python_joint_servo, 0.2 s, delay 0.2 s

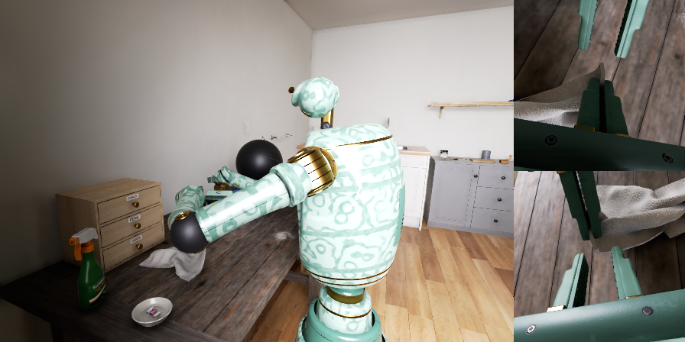R joints 54 8 -36 81 111 -110 -20, 508 29 134, -18 72 -67, 98 21 -5, 27. L joints 69 45 -72 106 106 -62 -12, 492 78 121, 9 -67 -73, -98 -19 5, 3. Torso joints 278. Base. Camera -95 922 539, 42 -89 -19, -91 -42 0
right.servo_j([0.936, 0.146, -0.622, 1.411, 1.930, -1.914, -0.351])
right.gripper.move(0.027)
left.servo_j([1.196, 0.791, -1.254, 1.843, 1.853, -1.080, -0.206])
left.gripper.move(0.003)
torso.move(0.278)
base.move(0.000, 0.000, 0.000)

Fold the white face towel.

right.servo_j([0.904, 0.100, -0.636, 1.380, 1.853, -1.866, -0.394])
left.servo_j([1.196, 0.791, -1.254, 1.843, 1.854, -1.080, -0.207])
left.gripper.move(0.004)
